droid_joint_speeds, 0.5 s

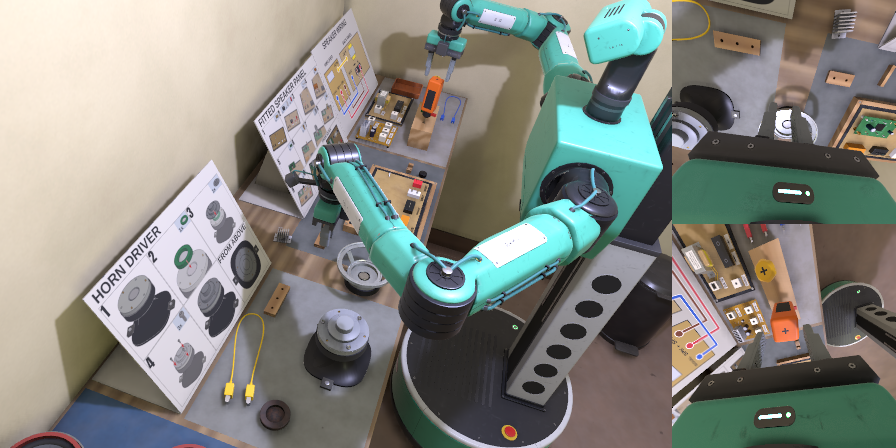R joints 119 83 -103 121 -79 102 -45, 429 -438 243, 0 0 -100, -99 13 0, 56. L joints 95 57 -95 110 92 -88 52, 546 293 141, 1 0 -100, -2 -100 0, 21. Torso joints 563. Base. Camera 371 1124 950, 14 -73 -67, -95 -29 12

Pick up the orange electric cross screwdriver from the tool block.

[-0.23, 0.07, -0.10, 0.08, -0.21, -0.26, 0.06, 0.50, 0.00, 0.00, 0.00, 0.00, 0.00, 0.00, 0.00, 0.81, 0.000, 0.000, 0.000, 0.000]
